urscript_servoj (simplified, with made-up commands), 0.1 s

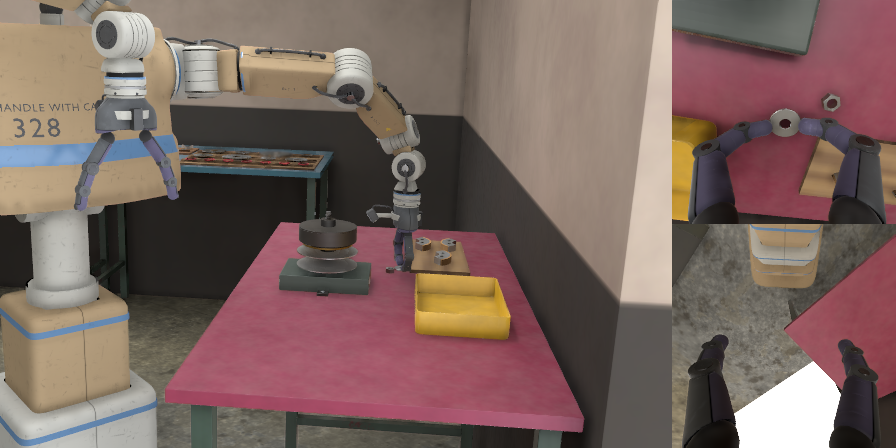R joints 127 -9 -98 98 -70 33 111, 284 7 280, 0 0 -100, 0 100 0, 126, tips 0 -74 146, 0 74 147. L joints 96 50 135 66 45 22 114, 207 692 25, 0 -1 -100, -84 55 0, 27, tips 0 23 130, 0 -20 130. Torso joints 539. Base. Camera 1329 -482 513, -73 64 -23, 65 76 3
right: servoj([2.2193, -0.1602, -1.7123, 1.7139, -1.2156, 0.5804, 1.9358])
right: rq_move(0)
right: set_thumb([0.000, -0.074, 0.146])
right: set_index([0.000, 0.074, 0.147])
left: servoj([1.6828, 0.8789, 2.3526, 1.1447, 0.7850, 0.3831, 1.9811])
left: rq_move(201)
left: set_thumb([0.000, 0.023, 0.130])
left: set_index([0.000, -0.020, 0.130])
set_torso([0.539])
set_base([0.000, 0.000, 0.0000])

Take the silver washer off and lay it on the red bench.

right: servoj([2.2192, -0.1605, -1.7131, 1.7130, -1.2159, 0.5813, 1.9349])
left: servoj([1.6126, 0.8982, 2.4267, 1.0935, 0.7617, 0.3753, 1.9895])
left: rq_move(231)
left: set_thumb([0.000, 0.020, 0.129])
left: set_index([0.000, -0.015, 0.129])
set_base([0.000, 0.000, -0.0004])
